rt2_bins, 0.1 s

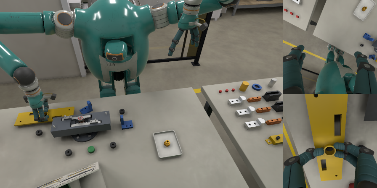R 332 -379 870, 4 0 -100, 100 -1 4, 21, tips 0 -21 129, 12 17 131, -12 17 132. L 300 270 1152, 1 0 -100, 42 -91 1, 126, tips 0 75 145, 12 -74 147, -12 -74 147. Base. Camera 939 -50 1548, -69 15 -70, 20 98 2

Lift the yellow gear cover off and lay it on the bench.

0 128 128 125 128 128 128 242 128 128 128 128 128 128 128 128 128 128 128 128 128 128 128 0 128 128 128 128 128 128 128 128 128 128 128 128
